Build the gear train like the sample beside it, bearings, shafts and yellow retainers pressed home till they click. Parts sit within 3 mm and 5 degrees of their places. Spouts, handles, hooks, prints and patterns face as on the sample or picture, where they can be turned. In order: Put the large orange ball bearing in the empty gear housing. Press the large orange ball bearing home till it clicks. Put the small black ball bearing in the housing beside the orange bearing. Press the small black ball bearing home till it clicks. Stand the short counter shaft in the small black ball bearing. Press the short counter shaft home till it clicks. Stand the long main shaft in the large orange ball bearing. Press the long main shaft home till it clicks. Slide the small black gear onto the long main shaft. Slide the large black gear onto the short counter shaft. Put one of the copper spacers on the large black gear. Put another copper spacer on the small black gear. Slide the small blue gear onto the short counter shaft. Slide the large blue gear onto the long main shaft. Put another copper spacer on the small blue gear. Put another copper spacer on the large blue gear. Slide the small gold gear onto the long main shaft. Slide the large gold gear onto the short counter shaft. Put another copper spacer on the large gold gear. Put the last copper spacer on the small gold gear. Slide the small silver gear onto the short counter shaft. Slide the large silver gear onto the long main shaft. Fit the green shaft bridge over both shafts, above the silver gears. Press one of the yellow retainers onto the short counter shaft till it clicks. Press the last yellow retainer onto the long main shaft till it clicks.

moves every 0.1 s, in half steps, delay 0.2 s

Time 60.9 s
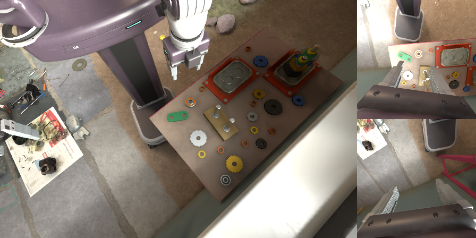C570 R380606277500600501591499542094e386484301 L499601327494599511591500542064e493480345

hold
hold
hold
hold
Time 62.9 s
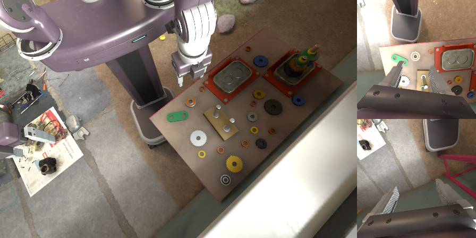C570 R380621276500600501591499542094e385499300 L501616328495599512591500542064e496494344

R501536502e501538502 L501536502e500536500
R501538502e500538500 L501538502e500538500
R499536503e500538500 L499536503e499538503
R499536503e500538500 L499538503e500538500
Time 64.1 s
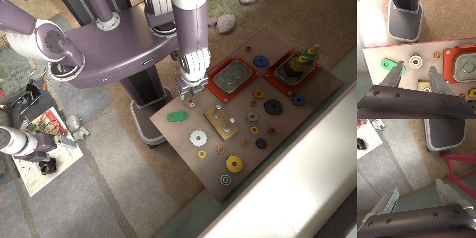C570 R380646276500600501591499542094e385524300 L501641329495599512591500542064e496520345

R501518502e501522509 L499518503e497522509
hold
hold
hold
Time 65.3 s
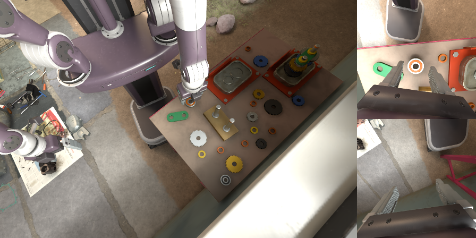C570 R380653276500600501591499542094e386531301 L501652329495599512591500542064e496529343

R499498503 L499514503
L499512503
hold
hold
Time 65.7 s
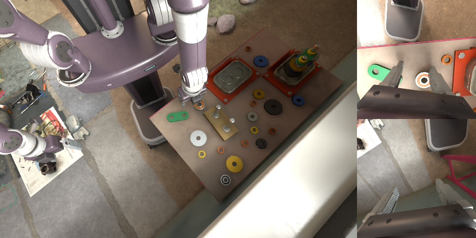C570 R380653276500600501591499542094e386531301 L501656328495599512591499542064e497533339

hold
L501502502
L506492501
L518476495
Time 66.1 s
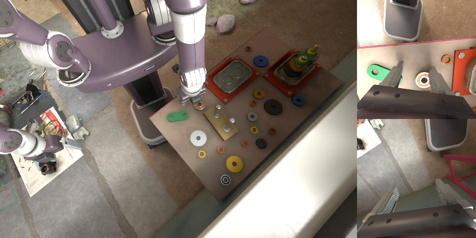C570 R380653277500600501591499542094e386531301 L501656328497599512591498542064e497533339

L529462490
L534462490
L534472490500498500500
L523490492
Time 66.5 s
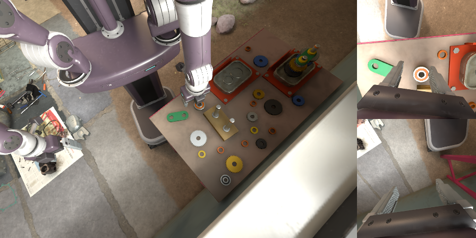C570 R380653276500600501591499542094e386531301 L505652327495599512591500541064e498530343

L512504497
L504506499
hold
hold
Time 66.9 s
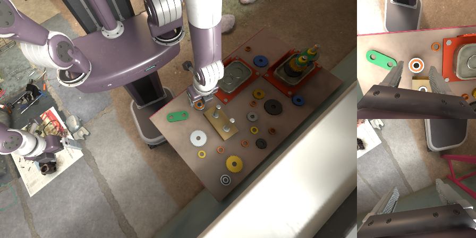C570 R380653276500600501591499542094e386531301 L510649325495599512591500542064e501529344

L499510503
L499524503
L501530502500502500500
L501532502
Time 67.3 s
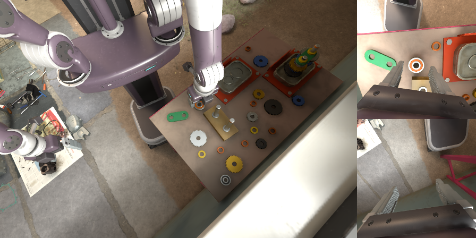C570 R380653276500600501591499542094e386531301 L511650325495599512591499542064e501530343

L499524503
L499514503
hold
hold
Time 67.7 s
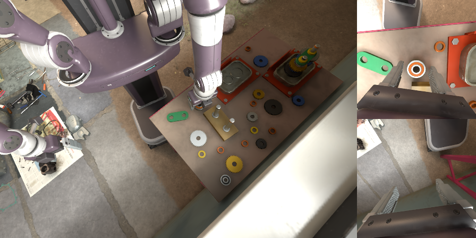C570 R380653276500600501591499542094e386531301 L511657325495599513591499541064e503535339

hold
L499498503500500500460
L499500503500500500460
L501500502500500500460
L501500502500500500490
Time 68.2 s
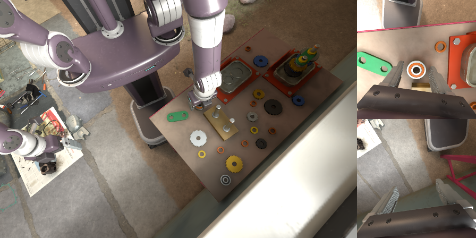C570 R380653276500600501591499542094e386531301 L511657325495599512591499541058e503535338

L502492503498500501490
L503482505500500500490
L517470518
L540460536500502500500
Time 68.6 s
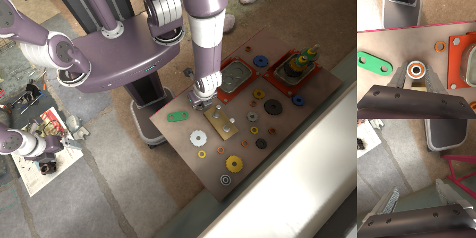C570 R380653276500600501591499542094e386531301 L511657325495599512591500542046e503535339

L560462554500504500500
L574470564
L580476570502504499500
L581480569
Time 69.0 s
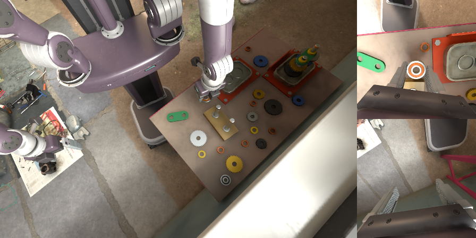C570 R380653276500600501591499542094e386531301 L519650332495599512592500540046e506529348

L580484570502504499500
L581486571501506497500
L576490567
L566494557503504498500
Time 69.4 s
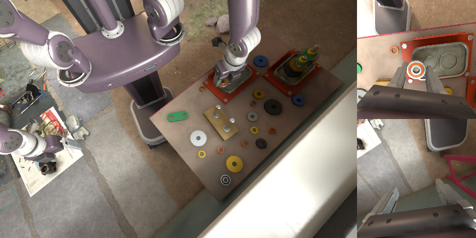C570 R380653276500600501591499542094e386531301 L537645347495599512593501538046e514527359

L549500542
L529506526
L515506512
L505502504
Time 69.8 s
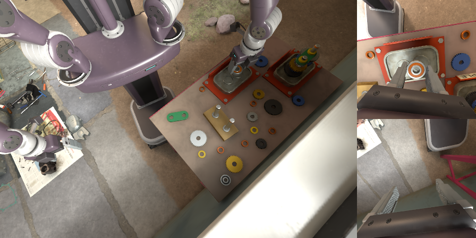C570 R380653277500600501591499542094e386531301 L551644359495599513594500535046e521528366

hold
hold
hold
hold
L498498501
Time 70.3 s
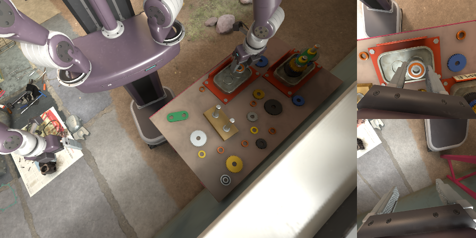C570 R380653277500600501591499542094e386531301 L553645360496599513594499535046e523529366

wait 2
L497508502502500506500
L495518503504500514500
L497522502504500514500
L498518501501500509500
L498512501501500504500
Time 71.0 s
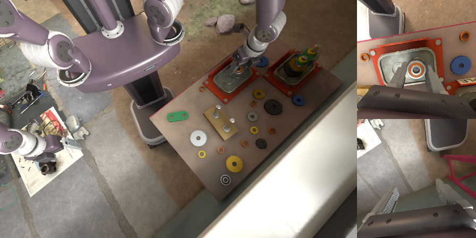C570 R380653277500600501591499542094e386531301 L552648361490598516593504535046e525531365

L499506503
L501502502
L503500501
L503502501499500498500
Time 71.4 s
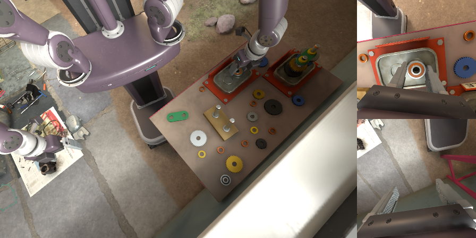C570 R380653277500600501591499542094e386531301 L552651361486598516593507535046e529534364

L502500499
L500498500498500494500
L500500500496500491500
L500500500496500491500
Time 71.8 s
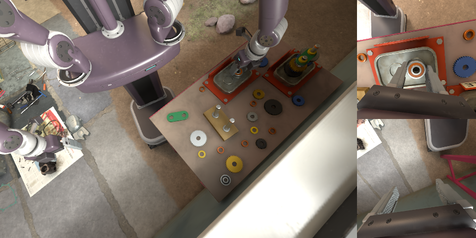C570 R380653277500600501591499542094e386531301 L553651361487598516593506535046e529535364

L498500501496500491500
L498500501497500492500
L498500501499500496500
L498500501499500498500
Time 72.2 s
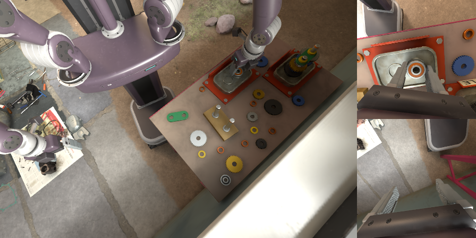C570 R380653277500600501591499542094e386531301 L553651361495599513594500535046e527533365

hold
hold
L498500501500500500510
L498500501500500500509
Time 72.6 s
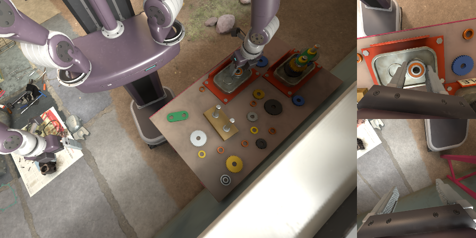C570 R380653277500600501591499542094e386531301 L553652361496599513594499535046e526533365

hold
hold
hold
L500494500493500497500
L501490497486500493500
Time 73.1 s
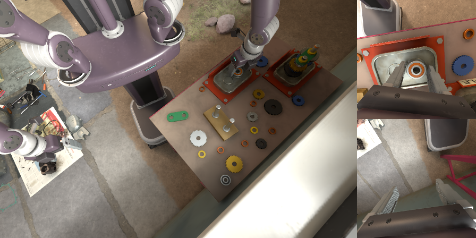C570 R380653277500600501591499542094e386531301 L553652361496599513594499535055e526533365

L502488499481500493500
L500490500482500495500
L500494500
hold
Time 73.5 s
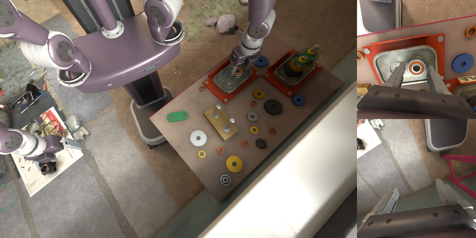C570 R380653277500600501591499542094e386531301 L553650360500600502594499535055e525531368

hold
L498498501499500498475
hold
L498498501500500500500
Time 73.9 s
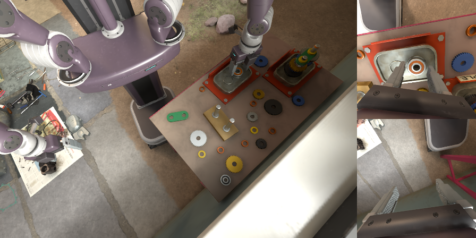C570 R380653276500600501591499542094e386531301 L553650360501600500594499535055e524530369

hold
L500504500
L498510501
L499516503
